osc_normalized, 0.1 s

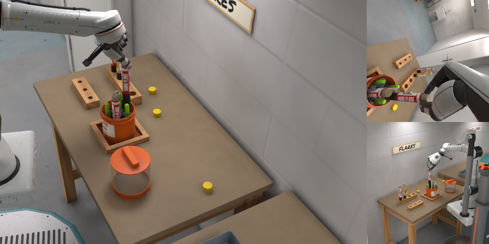R 519 192 323, 49 21 -85, -41 91 0, 8, tips 22 46 176, 22 87 178, 10 64 89, -15 61 79, -31 60 72. Camera 409 -1142 1192, 18 74 -65, 98 -20 5

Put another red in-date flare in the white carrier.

[0.001, 0.000, -0.013, 0.000, 0.000, 0.000, 1.00, -0.010, 0.001, 0.001, 0.000, 0.000, 0.000, 0.000, 0.000, 0.000, 0.000, 0.000, 0.000, 0.000, 0.000, 0.000]
